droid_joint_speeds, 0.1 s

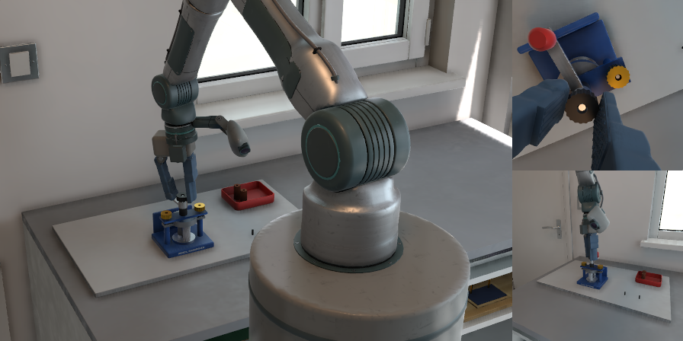R joints -5 54 95 -7 35 -130, 600 30 138, -5 -8 -100, -64 -77 9, 26. Torso joints 370. Base. Camera -915 680 977, 80 -43 -43, -47 -88 1

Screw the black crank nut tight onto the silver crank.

[0.05, 0.01, -0.02, 0.33, 0.06, 1.85, 0.82, 0.000, 0.000, 0.000, 0.00]
